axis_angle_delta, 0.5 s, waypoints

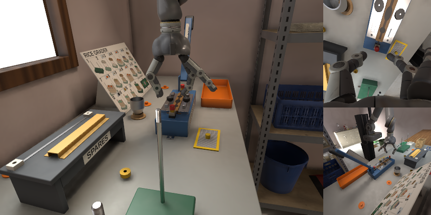R 520 -212 156, 0 0 -100, -99 -13 0, 56, tips 0 -41 176, 30 124 157, 0 38 178, -30 124 157. Base. Camera 482 397 356, 11 -91 -39, -99 -11 -4

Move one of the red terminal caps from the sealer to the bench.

position: 0.0 -0.1 -2.0; gripper: 4.4; thumb: 0.0 0.7 0.0; index: 0.0 0.1 0.0; middle: 0.0 -0.7 0.0; ring: 0.0 0.1 0.0
base: 0.0 0.0 0.0
